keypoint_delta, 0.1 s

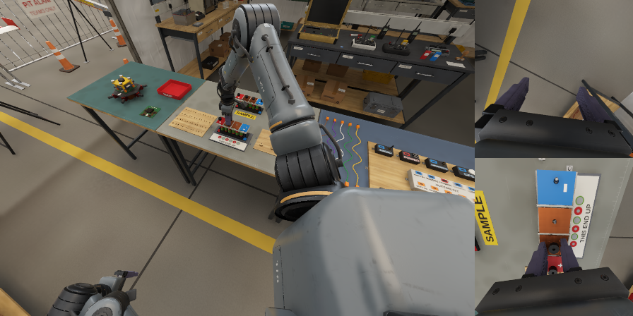R -47 615 683, 0 100 0, -20 0 -98, 28. L -375 695 -71, 0 100 0, -8 0 -100, 94. Base. Head -85 55. Camera 715, 0 82 57, 100 0 0

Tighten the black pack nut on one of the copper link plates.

R500500500501500506499500495 L500500500 B500500500 E500500
